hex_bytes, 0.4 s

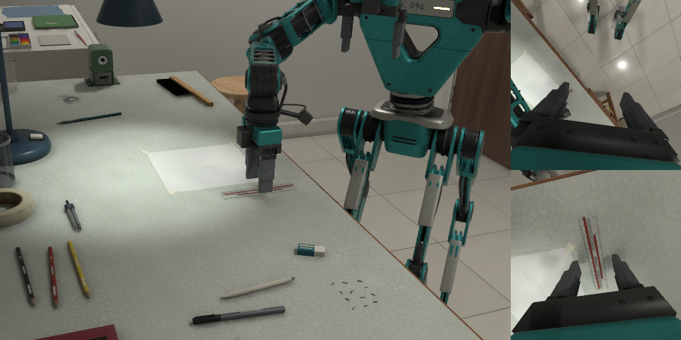R 28 552 1176, 0 100 0, 37 0 -93, 58. L 248 307 1302, 0 100 0, 91 0 -41, 94. Camera 580, 2 41 91, 100 -4 0

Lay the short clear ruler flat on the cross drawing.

8058058537FE80081C620800801800800800800000
